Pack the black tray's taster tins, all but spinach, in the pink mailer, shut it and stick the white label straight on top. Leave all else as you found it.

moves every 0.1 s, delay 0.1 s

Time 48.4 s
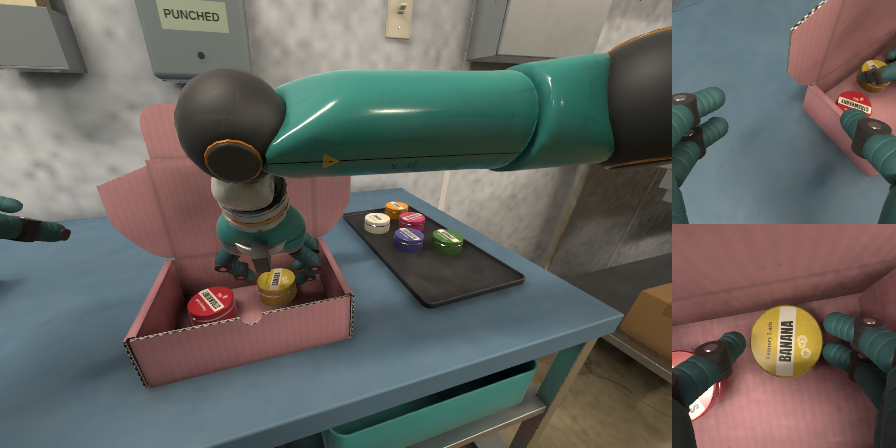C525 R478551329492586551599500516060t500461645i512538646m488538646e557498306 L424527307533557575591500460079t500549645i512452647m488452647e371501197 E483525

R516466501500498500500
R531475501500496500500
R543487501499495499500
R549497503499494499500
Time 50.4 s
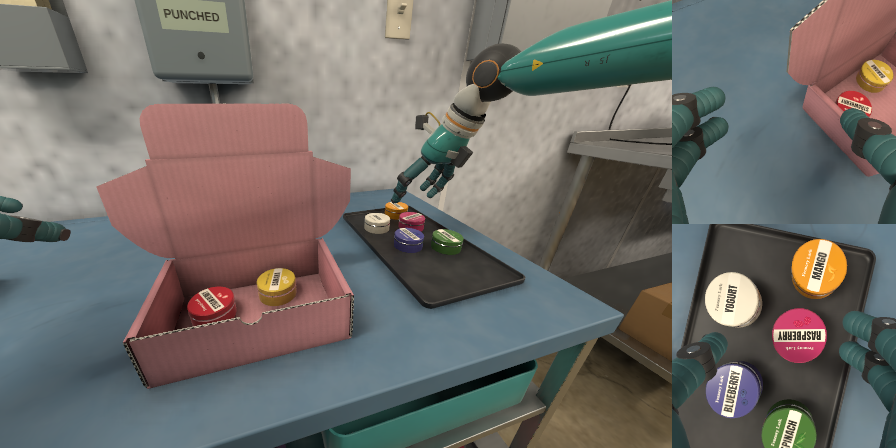C525 R542545385472588538581501559079t500451645i512548646m488547646e598483301 L424527307533557575591500460079t500549645i512452647m488452647e371501197 E483525

R501509502
hold
hold
R501507498500499500500t500506500i500495500m500495500
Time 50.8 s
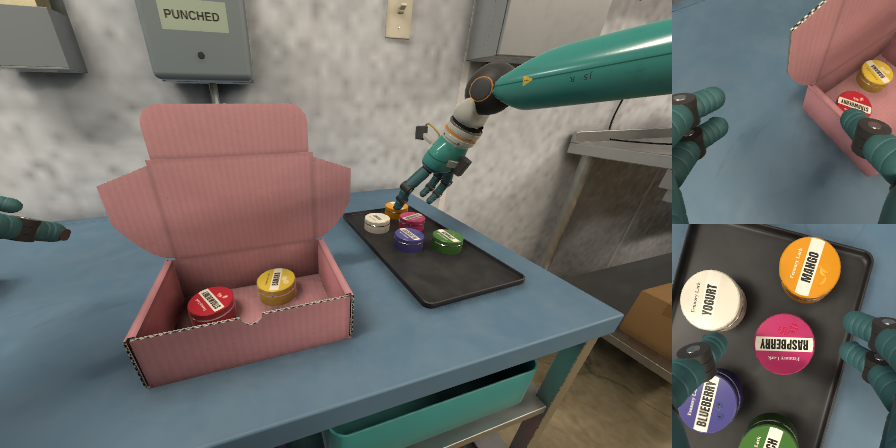C525 R542548386472588538580500560079t500451645i512548646m488547646e598484301 L424527307533557575591500460079t500549645i512452647m488452647e371501197 E483525

R501514497t500513500i500487500m500487500
R501519498
R500520499t500511500i500488500m500488500
R500516500t500501500i500498500m500499500
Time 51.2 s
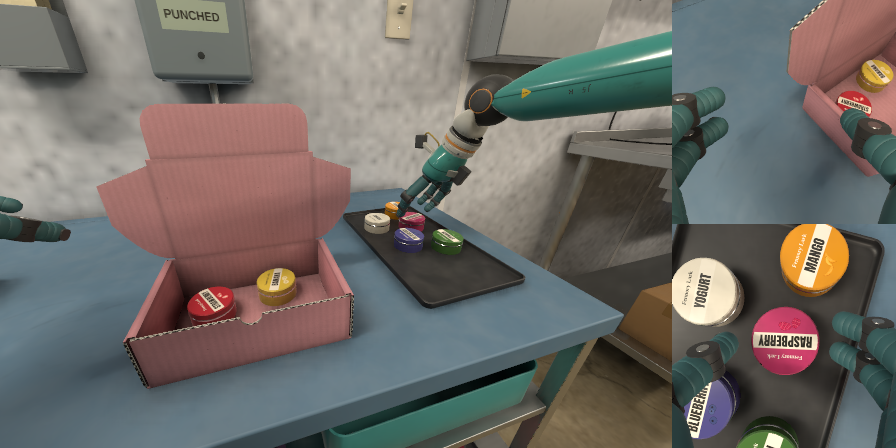C525 R543554385472588537580500561057t500462645i512537646m488537646e597488301 L424527307533557575591500460079t500549645i512452647m488452647e371501197 E483525

R500511500t500506500i500495500m500495500
R500505500t500501500i500499500m500499500
Rt500506500i500496500m500495500
R500500500t500510498i500493499m500492499
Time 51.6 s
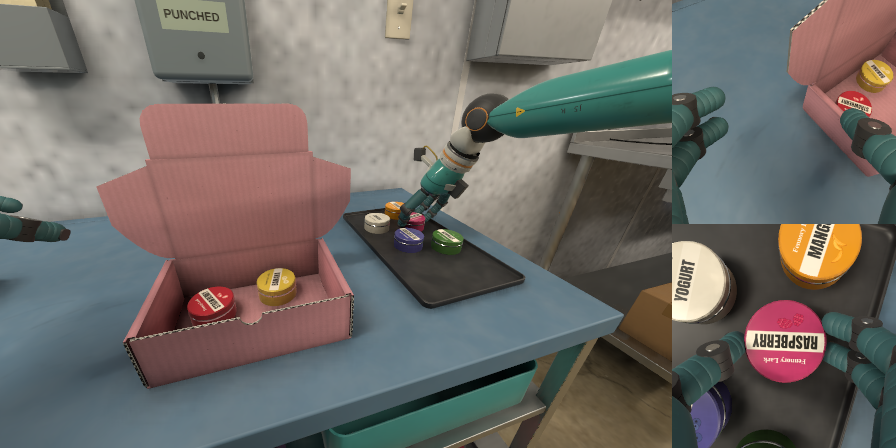C525 R542558385472588537580500561049t500467646i512533646m488533647e596489301 L424527307533557575591500460079t500549645i512452647m488452647e371501197 E483525

Rt500513497i500490498m500489498
hold
R500498500t500513497i500489498m500488498
R500488500
R500476499
R497465491500501500500
